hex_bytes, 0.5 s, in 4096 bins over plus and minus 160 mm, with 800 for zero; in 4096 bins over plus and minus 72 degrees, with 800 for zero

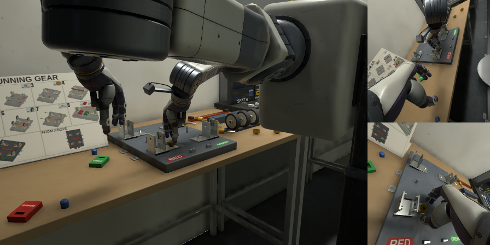R -44 273 874, 0 100 0, -32 0 95, 41, tips 15 19 125, 24 75 125, 6 75 125, -10 40 66, -21 39 60. L -167 164 627, 0 100 0, -13 0 -99, 54, tips 15 -12 124, 24 -82 126, 6 -81 126, -10 -41 66, -21 -39 59. Base. Camera 1164, -1 25 97, 100 2 0

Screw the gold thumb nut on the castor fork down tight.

82080082A7FF7FA4F493C8008008008008008008008008008008008008008008008008008008008008006EC800800800800800800800800800800800800800800800800800800
